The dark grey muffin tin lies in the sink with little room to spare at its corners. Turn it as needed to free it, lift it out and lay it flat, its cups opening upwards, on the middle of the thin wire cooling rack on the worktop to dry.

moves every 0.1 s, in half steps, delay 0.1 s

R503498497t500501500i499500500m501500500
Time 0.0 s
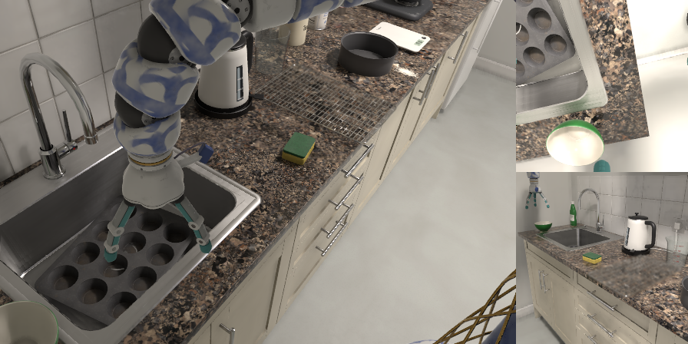C543 R473641364500600500517500401142t500418647i571541647m429541647e528546393

R495498507500502503500t500512500i490494500m510494500e499514511
R485504523501504504500
R473508546501508507500t500510499i491495499m509495499
R461514563500512510500t500507499i491495499m509495499e492538550
R451518579499516514500t500506500i490494500m510494500
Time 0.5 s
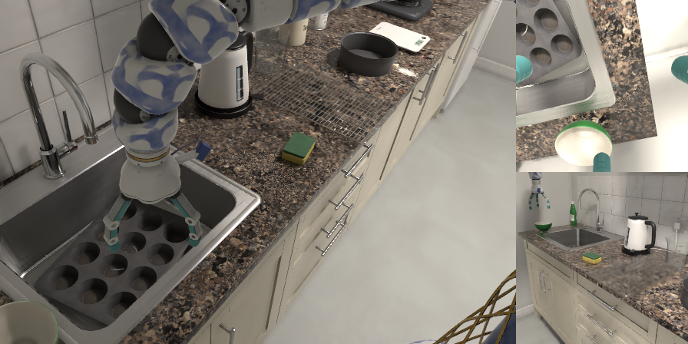C543 R471642367499600500515501401123t500430647i560535647m440535647e527548396

R444522593498518517500t500505500i490494500m510494500
R440526604500520518500t500506500i489494500m511494500
R437526609501522520500t500507500i491495500m509495500
R437526609501522520500t500508500i496497500m504497500
R436524610499520521500t500509500i497498500m503498500
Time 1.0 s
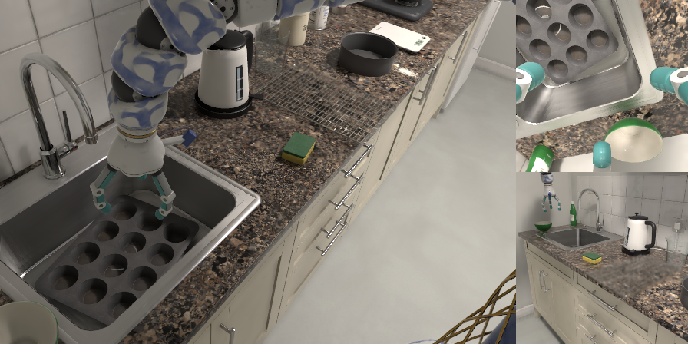C543 R458647387487599501501501400090t500442646i544525647m456525647e526552408

R439524608501520520500t500509500
R439522602501518520500t500503500i489494499m511494499
R448520587500516518500t500503500i499500500m501500500
R452516574501514517500t500509499i490495499m510495499
R460512559501510514500t500502500i504502500m496502500
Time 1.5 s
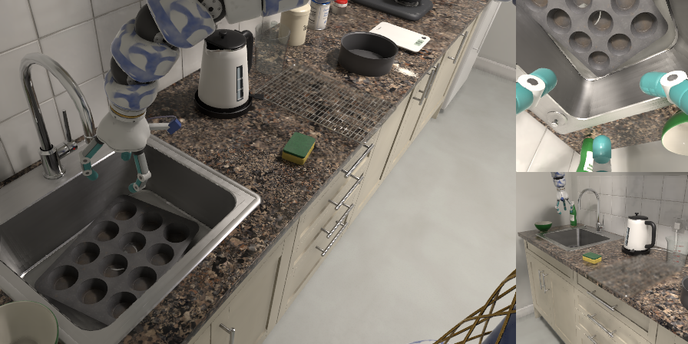C543 R445652407475597503488500401075t500451646i538522646m462522646e523556419

R469508544502508512500
R477502529
hold
Rt500499500
hold
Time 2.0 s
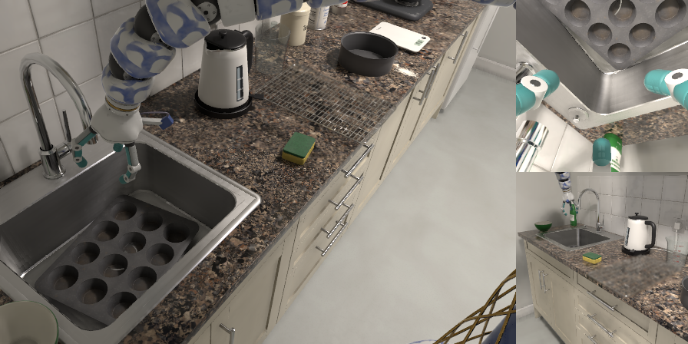C543 R439653415470595505484500401079t500453646i541523646m459523646e521560423

hold
hold
R504498499
R505496496
R506494495498500501500
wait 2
R503496497
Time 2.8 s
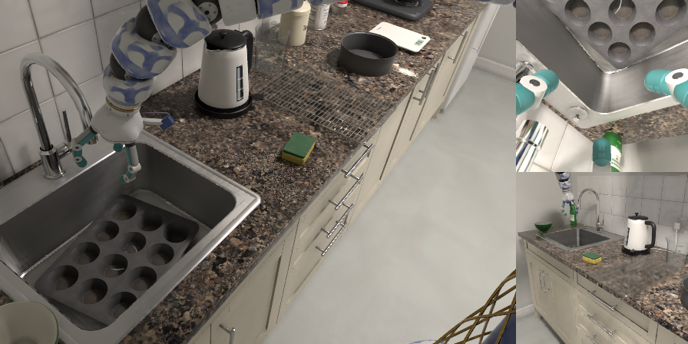C543 R439653415470595505484500401079t500452646i541524646m459524646e522559423

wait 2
R503498497
R503504497
R503512497e500526500
R503524497e498536501
R503536497e500546500
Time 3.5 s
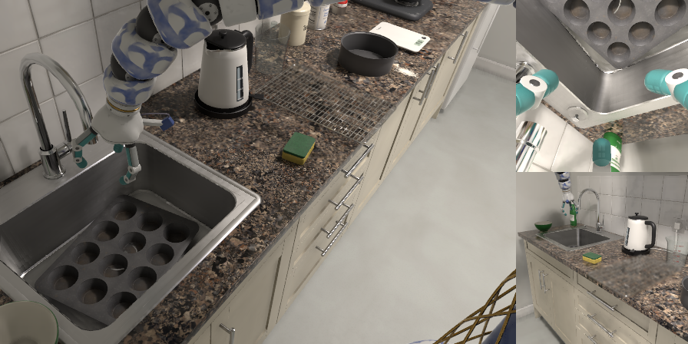C543 R439654415469595504484499401079t500452646i541524646m459524646e522560423

R504546499
R503544497e500554497
R503550497e499560498
R503552497e500566500
R503556497e500568500
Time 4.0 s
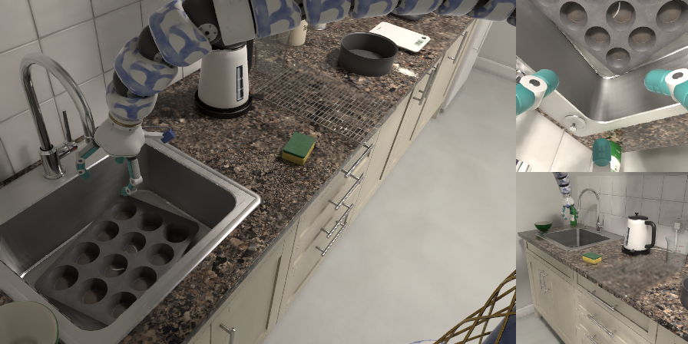C543 R439662415469595504484499401079t500452646i541524646m459524646e522568423

R504556499
hold
hold
R503506497e500518500
R503522497e500536500
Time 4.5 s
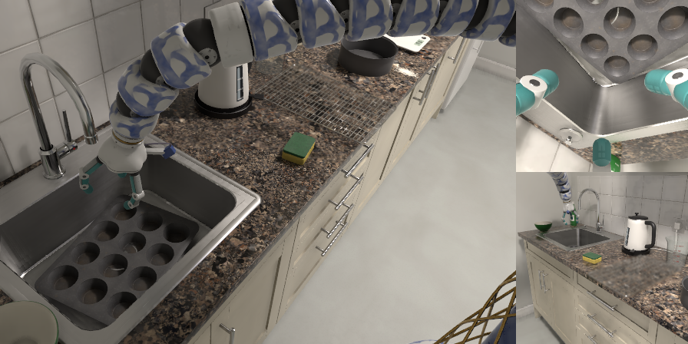C543 R439672415469595504484499401079t500452646i541524646m459524646e522577423

R503540497e500552500
R502552499e500566500
R502556499e502566499
R503558497e500570500
R503556497e502566499
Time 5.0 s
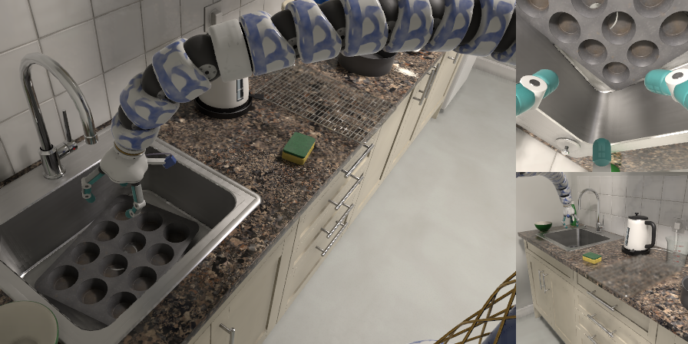C543 R439679415469595504484499401079t500452646i541524646m459524646e522585423

R503556497e502568499
R502558499e499568498
R503560497e500570500
R503562497e500574500
R503558497e500570500
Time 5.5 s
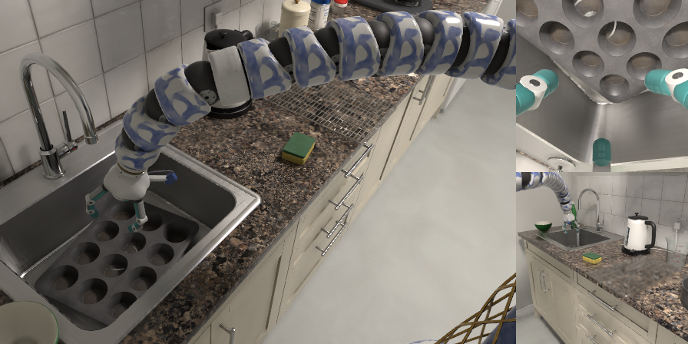C543 R439690415469595504484499401079t500452646i541524646m459524646e522597423

R503554500e500564500
R503546500e500556500
R503538497e502548499
R503544497e500556500
R503548497e500560500
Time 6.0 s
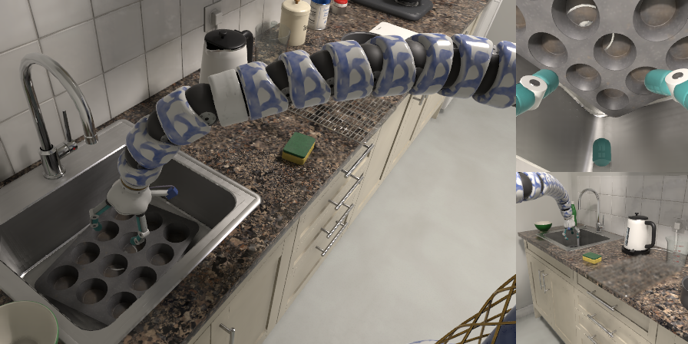C543 R439702415469595504484499401079t500452646i541524646m459524646e522608423

R502552499e499562498
R502546499e497554500
R502548499e500556497
R503550497e500562500
R504552499
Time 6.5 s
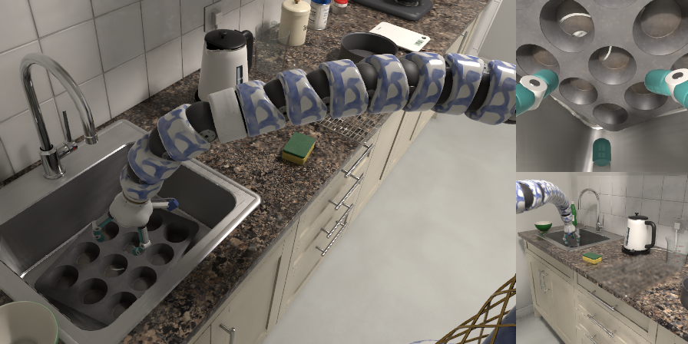C543 R439711415469595504484499401079t500452646i541524646m459524646e521617423

Re501546502
R503520500
Re500518500
R502516499e500526500
R503524497e500534500
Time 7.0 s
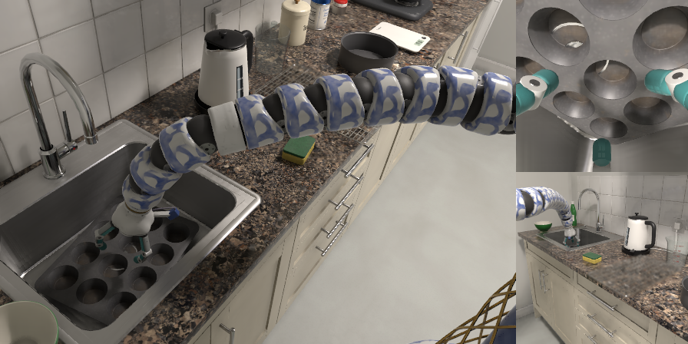C543 R440718415469595504484499401079t500452646i541524646m459524646e522624423

R503526497e500536500
R503518497
hold
hold
hold
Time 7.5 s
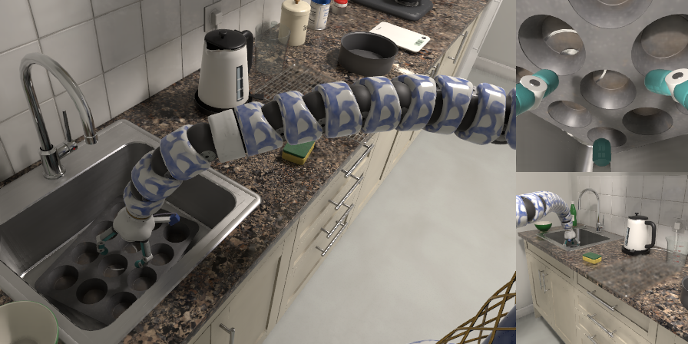C543 R440723414469595504484499401079t500452646i541524646m459524646e522628423

hold
R500514500
R500532500
R500550500
R503562500
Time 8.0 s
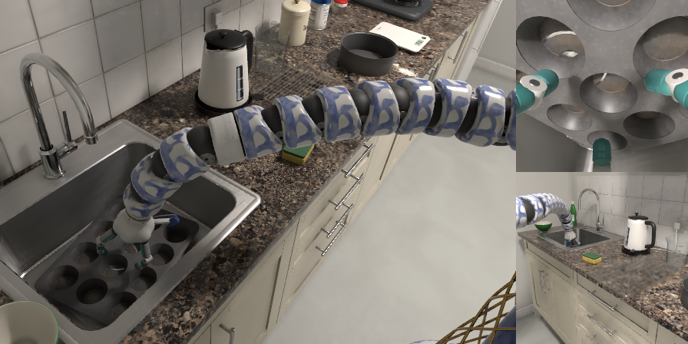C543 R439726415470595504484499401079t500452646i541524646m459524646e522631423

R501560502501502502500
R501550502
R502542499
R504534502
R503520497
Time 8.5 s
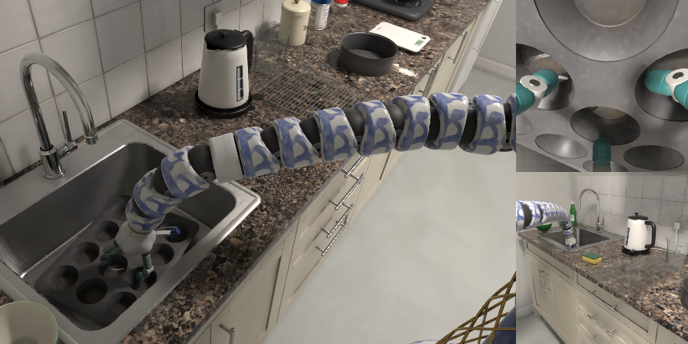C543 R439737415470595504483499401080t500452646i542524646m459524646e522643422

hold
R500506500501500502500t500505500m504498500
R498506501
Rt500505500m504498500
Rt500505500m504498500
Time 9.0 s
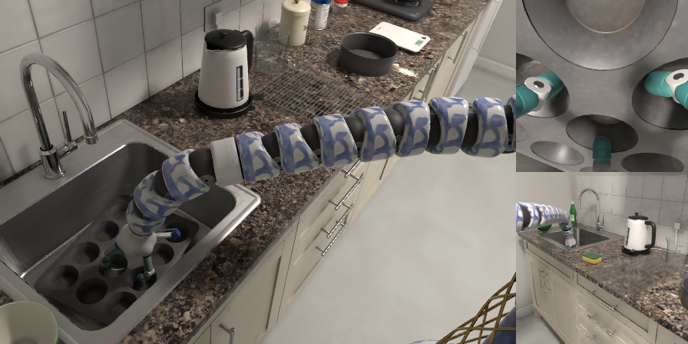C543 R440738415470595504484499401074t500456647i540524645m462522646e522646422

Rt500505500m504498500
Rt500505500m504498500
Rt500499500m504498500
Rm504498500
Rm504498500
Rm504498500
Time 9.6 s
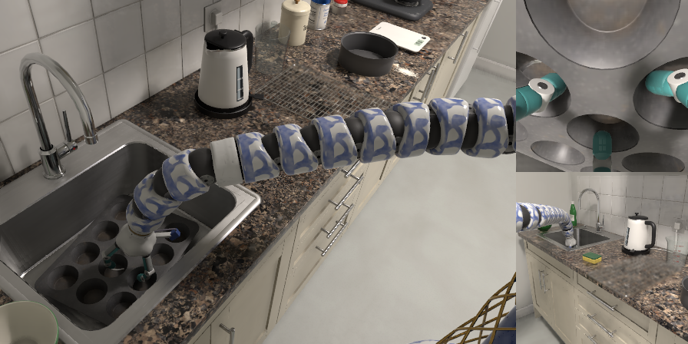C543 R440738415470595504484499401069t500458647i541524645m468519646e522646422

Rm504498500
Rm504498500
Rm504498500
Rm504498500
Rm503498500
Rm503497500
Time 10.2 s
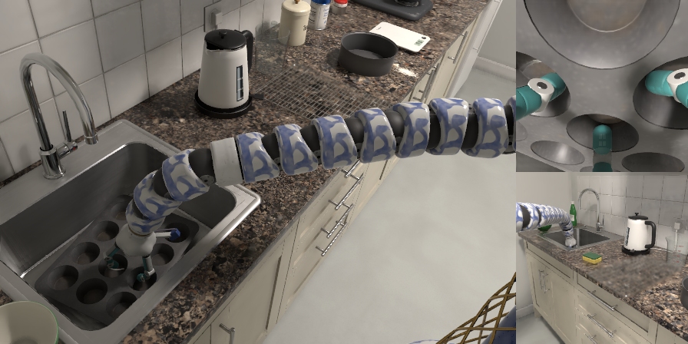C543 R440738415470595504484499401063t500458647i541524645m475515646e522646422

Rm503497500
Rm504498500
Rm504498500
Rm504498500
Rm504498500
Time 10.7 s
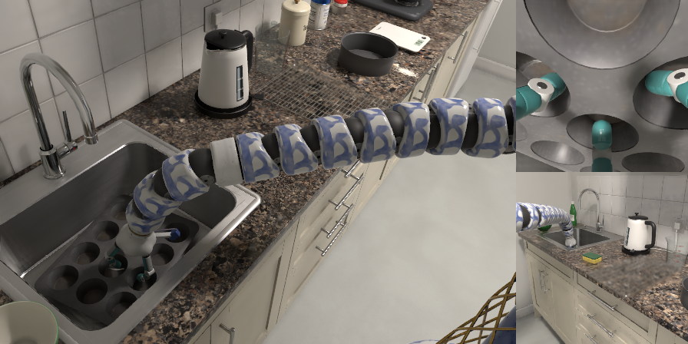C543 R440738415470595504484499401059t500458647i541524645m480512646e522646422

Rm504498500
Rm504498500
Rm504498500
Rm504498500
Rm504498500
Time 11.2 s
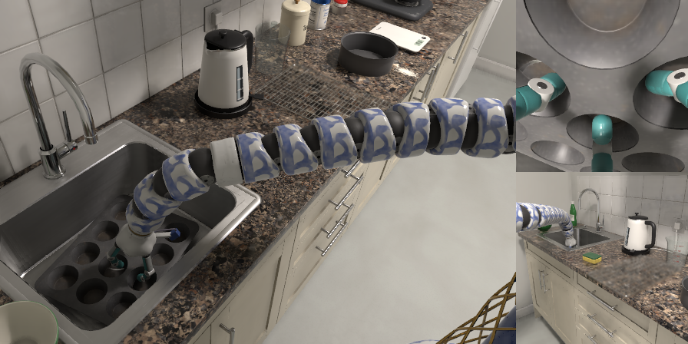C543 R440738415470595504484499401056t500458647i541524645m485509646e522646422

Rm504497500
Rm504497500
Rm504497500
Rt500501500i499499502m501499499
Rt500512497i486492499m513493491
Rt500522494i473485494m524487482
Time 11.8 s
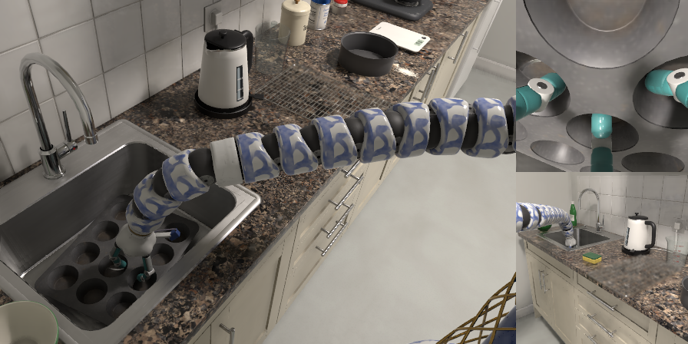C543 R439738415470595504484499401051t500459647i541523645m490505647e522646421

Rt500528490i465479488m530483474
Rm529483475
hold
Rt500526491
R502502499
R502496499
R502488499
R503480497501504502500
R503470495501508502500
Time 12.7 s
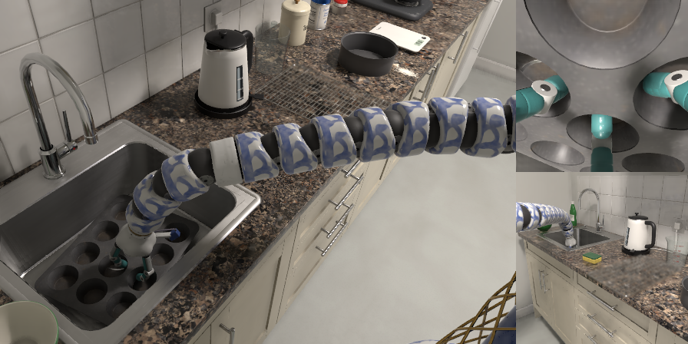C543 R440738415470595504484499401046t500462646i539523645m492505646e522646422

R504462492503512503500
R507458489503516503500i466479487m529484476e501464489
R510456487501518502500
R513460487501520502500
R510460487501520502500
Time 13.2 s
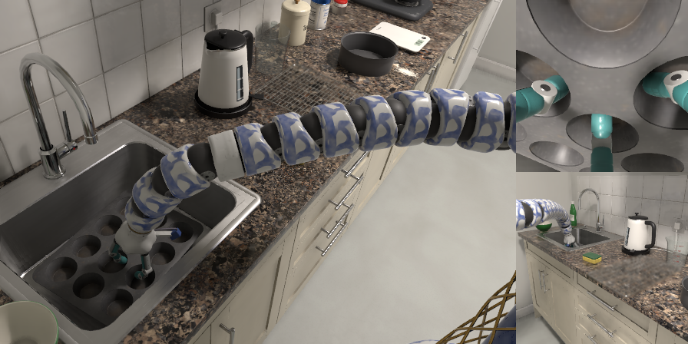C543 R440732413470595507475500403046t500462646i539523646m492505646e522639421

R508462488501518502500
R507466489501516502500
R506476492
hold
R505492496
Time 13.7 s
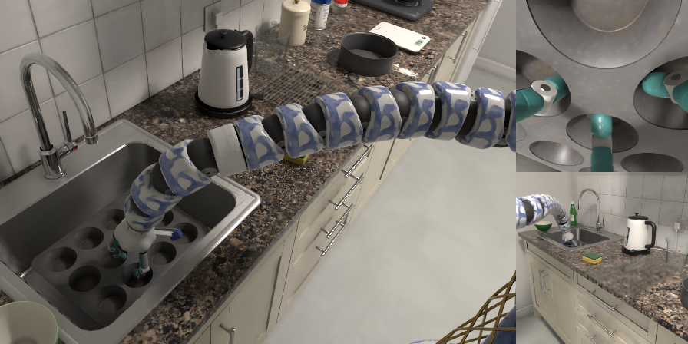C543 R441726412471595511464499407046t500462646i539523646m492505646e522632418

R503494497502502499500m529485476
R503494497
hold
hold
R504492499501500502500
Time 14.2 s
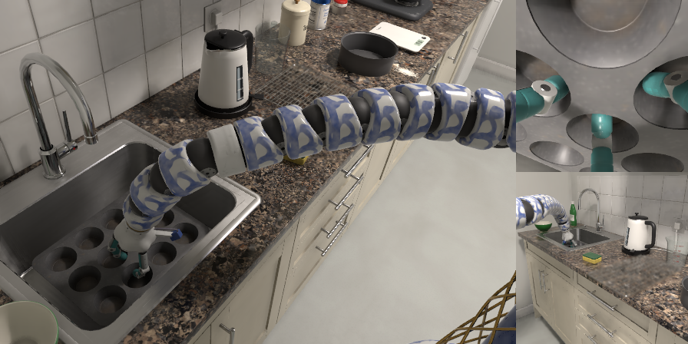C543 R441726412471595511463500407046t500462646i539523646m492505646e522632417

R503484497i467478486
R503472497e498482501
R503460497e499470498
R503446500m528486477e499456498
R503438500e497448500
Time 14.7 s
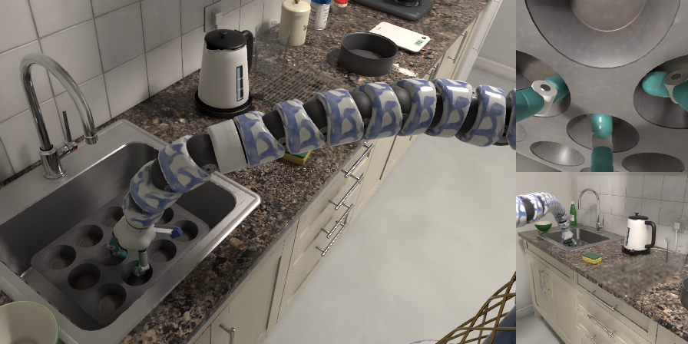C543 R441723411471595511464500407046t500462646i539523645m492505646e522629417

R503432500e499444498
R503432497e499446498
R503434497e499448498
R503432497e499444498
R504432499e499444498
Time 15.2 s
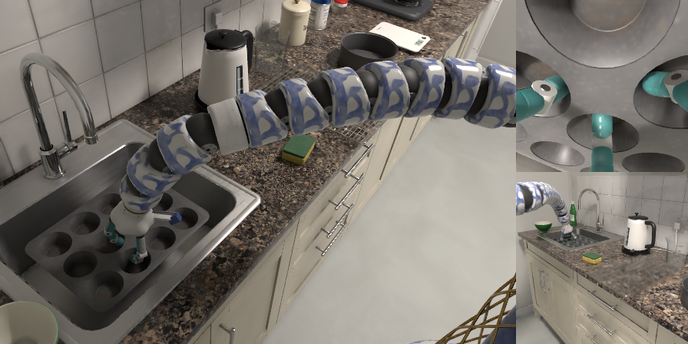C543 R441712412471595511464500407046t500462646i539523645m492505646e522618418

R504432499e499442498
R503434500e497444500
R503434500e499444498
R502432499e497442497
R503434497e499446498
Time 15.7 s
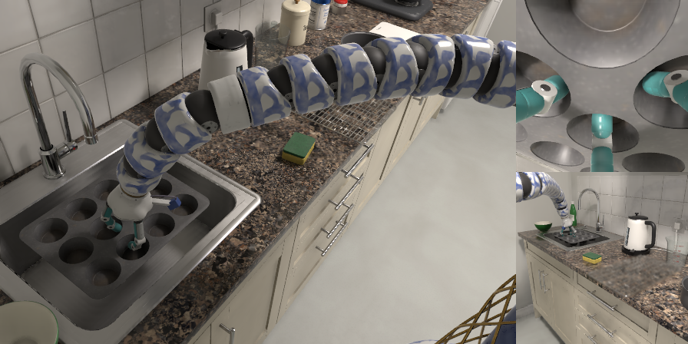C543 R441699412471595511463500407046t500462646i539523645m492505646e522606418

R503440497e499450496
R503438497e497450500
R503438497e497450500
R503434497e499446498
R504442499m528486478e499454498
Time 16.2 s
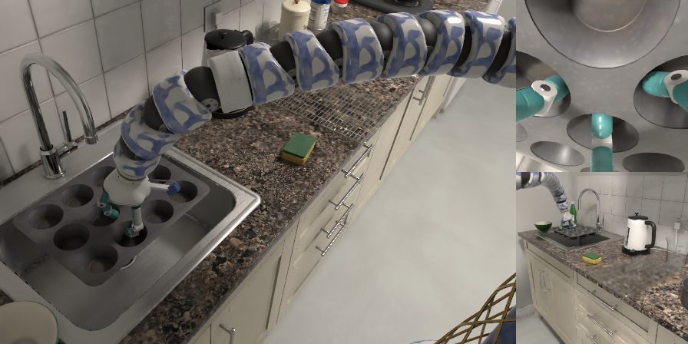C543 R441687412471595511464500407046t500462646i539523645m492505646e522594418

R504442499e499452498
R504446499e499456498
R503450497e497460497
R503462497e499474496
hold
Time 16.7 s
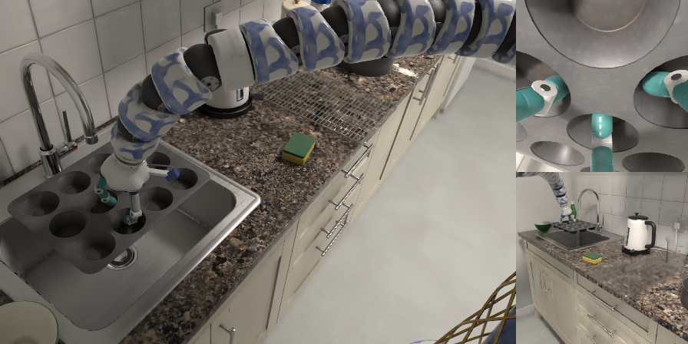C543 R441678412471595511463500407046t500462646i539523645m492505646e522584418

hold
hold
hold
hold
hold
Re503520503
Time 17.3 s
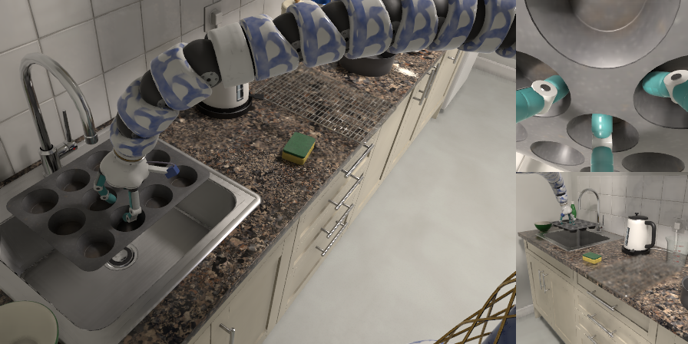C543 R441677412471595511463500407046t500462646i539523645m492505646e522582417

Rt500525492m528487479e507530505
Re509538505
Re507542505
R502492499
Re507538496
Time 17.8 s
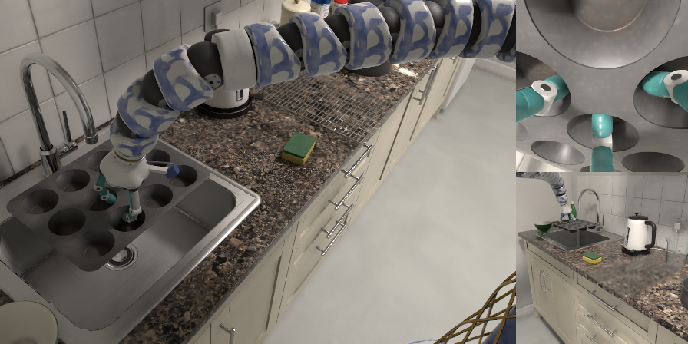C543 R441676412471595511464500407046t500462646i539523645m492505646e524587418

R506496501e507542496
R512496505501504502500e517552499
R518492516501508502500e524558501
R536498525500514500500e532564504
R541494534498518501500e539564507
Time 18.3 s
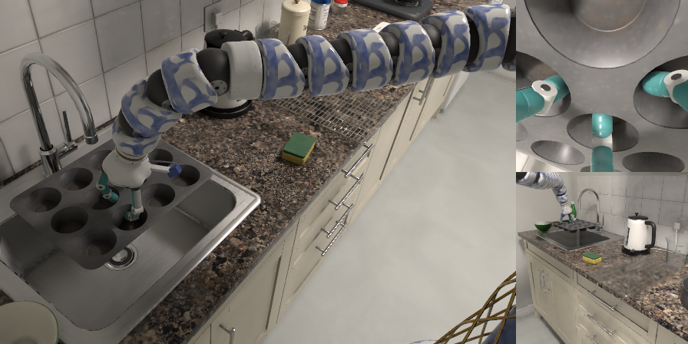C543 R442677413472595511462500407046t500462646i539523645m492505646e527596419

R553494542500522500500e545562501
R558492545500524500500e552560494
R565492547500526500500e553560485
R569490549501526502500e553556477
R575494550503528500500e554554468
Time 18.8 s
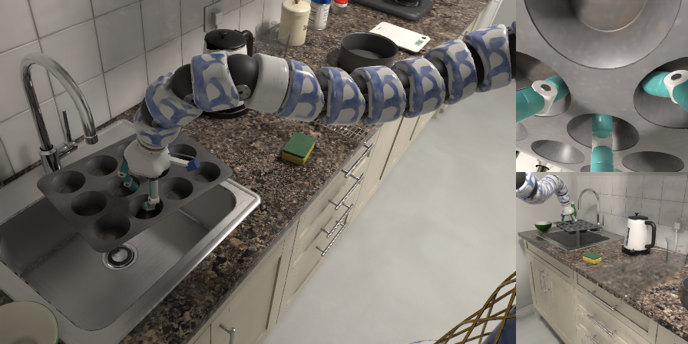C543 R451676420473595514450498414046t500462646i539523646m492505646e537609418

R584492555503528500500e560540469
R594488560503532500500e563532463
R603488562502532499500
R612486566502534499500
R617486567502534499500
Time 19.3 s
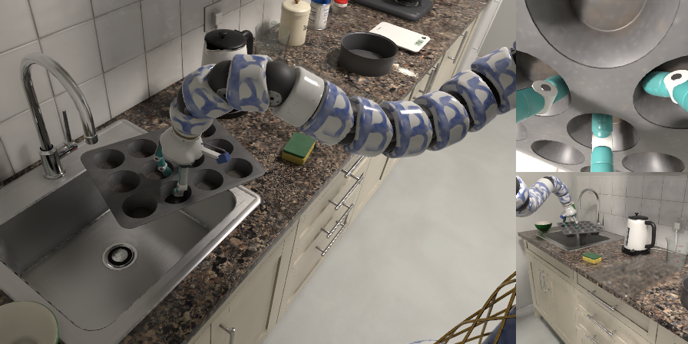C543 R470675433476595518432497426046t500462646i539523646m492505646e550618412

R620486567504534499500
R623486567504532499500
R624486566503532497500
R624486566503530497500
R620484567504530499500e542506478
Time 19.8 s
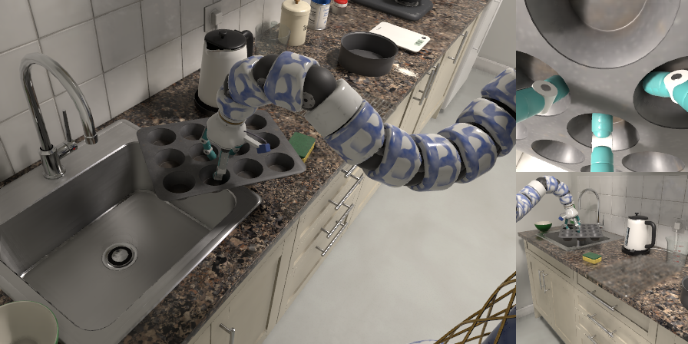C543 R494673447481596522418497443046t500462646i539523646m492505646e562624402

R617484567504530499500i466478485m527488479e539494481
R617486567504530499500e537482482
R617484569504530499500
R615484571503530497500
R615486573503530497500
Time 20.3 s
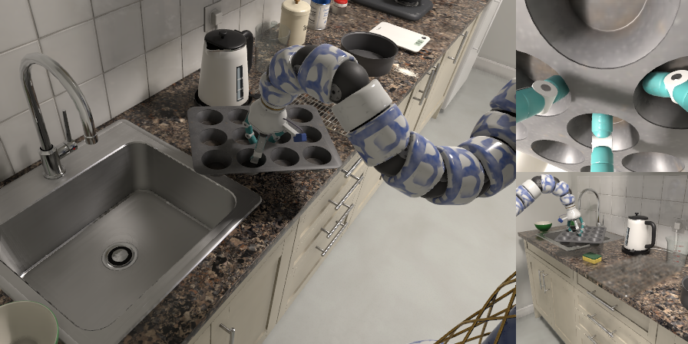C543 R517672461486596526408497461046t500462646i539523645m492505646e571623398

R612486576503530497500e518498516
R609486581504530499500e515488521
R603488584504530499500e508488532
R598490593504530499500e503496547
R590492599504528499500e497506562
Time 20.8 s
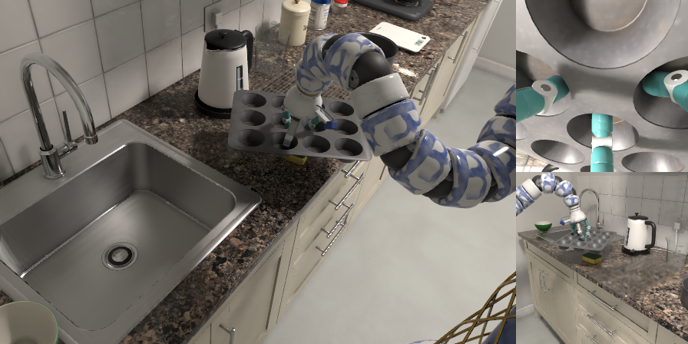C543 R539671477492596528402497481046t500462646i539523645m492505646e576622401

R584496605503528497500e493514576
R578500610502528499500e491518590
R574504615502528499500e492520600
R570506619503528500500e493520607
R564508621503528500500e494518612
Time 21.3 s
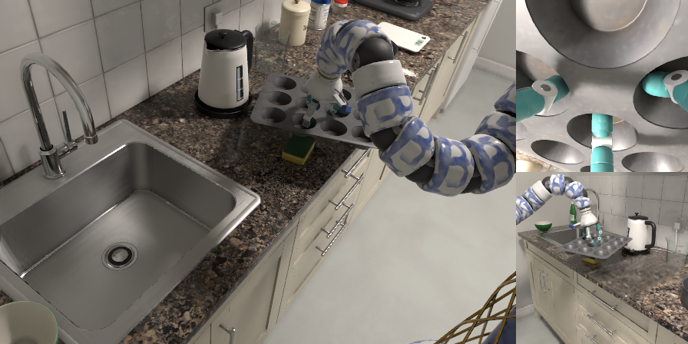C543 R555672499498596529400498500046t500462646i539523645m492505646e575624416

R557510622503528500500e494518619
R549514625502528499500e497518625
R543516628502526499500e501518627
R533518628502526499500e502516628
R524520626501526502500e506516630
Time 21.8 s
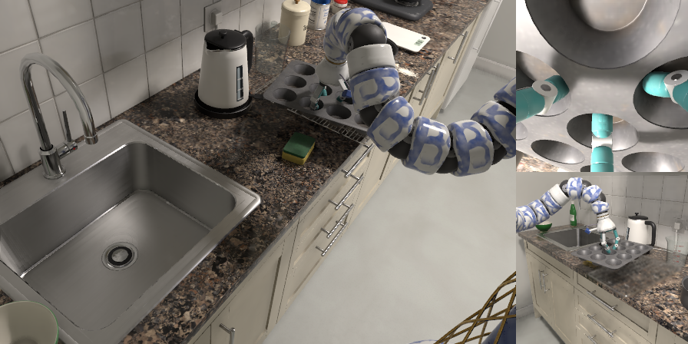C543 R565676523504596529402498519046t500462646i539523645m492505646e575628439

R510522616501524502500e505512623
R500524607501522502500
R493530586501518502500e507506593
R491538567501514502500e509500568
R492542543e511504545
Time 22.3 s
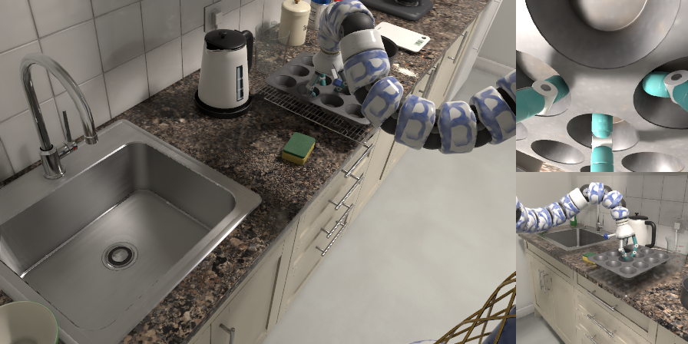C543 R567681544508596528406499533046t500462646i539523645m492505646e577631462

R492540525e512510527
R495534509e509514511
R497524503e508516509
R500514500e506512508
Ri466478484m527489480e501506504
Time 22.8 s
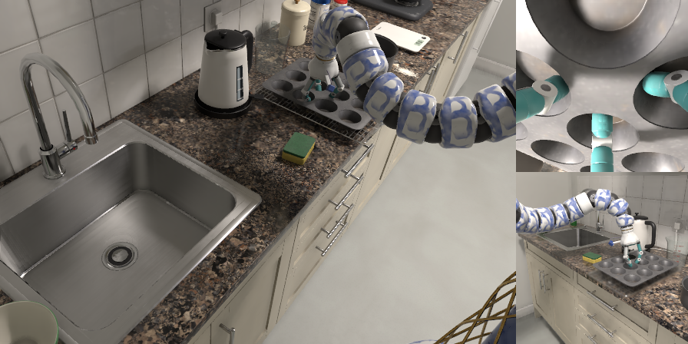C543 R565690550509596528407498537046t500462646i539523645m492505646e579633467

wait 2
R502498499t500523493i467479485m526488481
Rt500511497i483489495m513494492
R502494499t500499500i500500501m499500500
R502492499t500498500i502501500m498501500
R502490499t500496500i504502500m497502500
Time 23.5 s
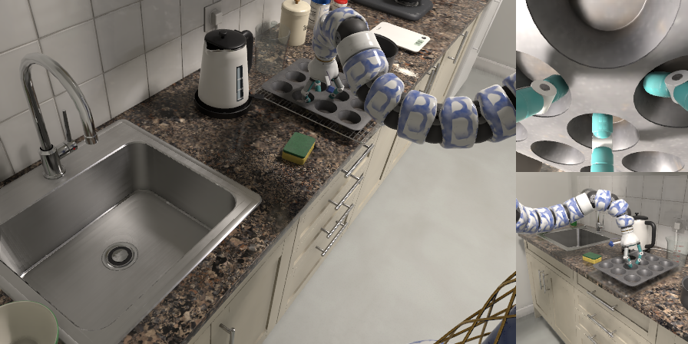C543 R565690550509596528407498536049t500460646i540524646m490506647e579633468

R503488497t500493500i506503500m488507499
R503484497m478513500
R503480497t500499501i501500501m477513500
R502474499500502500500t500504500i496497500
R503462500t500504500i493496501
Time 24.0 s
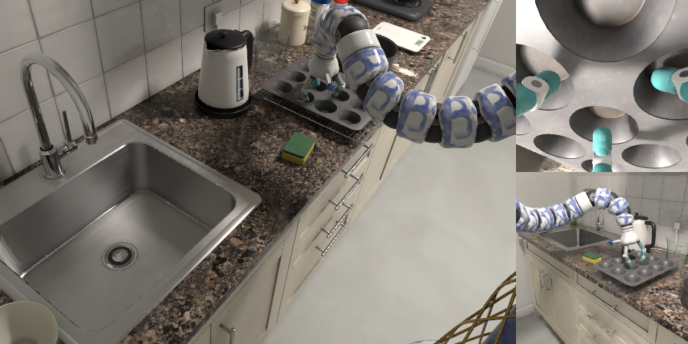C543 R565688550509595528407498536072t500454646i545527646m472517647e578632467

R502448499t500494500i501500500m489506500
R498424488t500485500i508505500m485509500
R497406477i509505500m487507500
R494396471e469438484
R493402472
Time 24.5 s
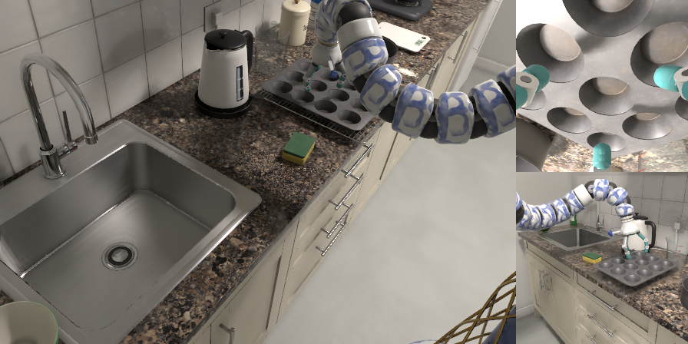C543 R565676548509595528407498537097t500443646i549528646m452528647e575627467

R496428480
R500460487499500498500
hold
hold
hold
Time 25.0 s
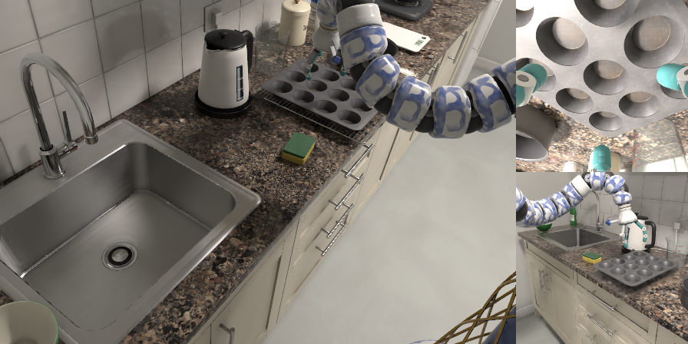C543 R564665545509596528407498537099t500442646i550529646m450529647e572619465

hold
hold
hold
R503498500
hold
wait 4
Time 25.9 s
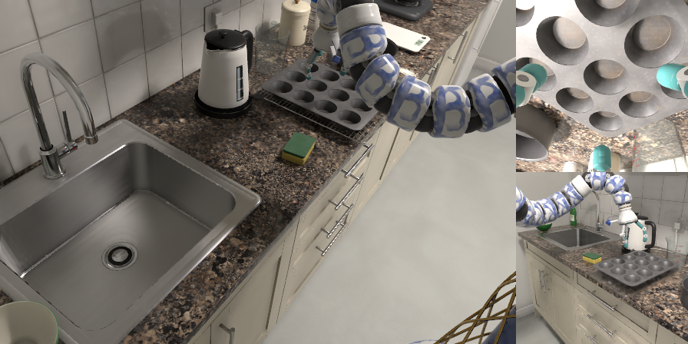C543 R564665546509596528407498537099t500442646i550529646m450529647e571619465

hold
hold
hold
hold
hold
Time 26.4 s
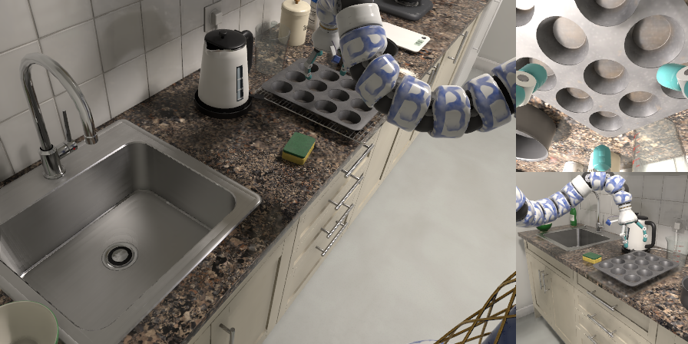C543 R564665546509596528407498537099t500442646i550529646m450529647e571619465

done
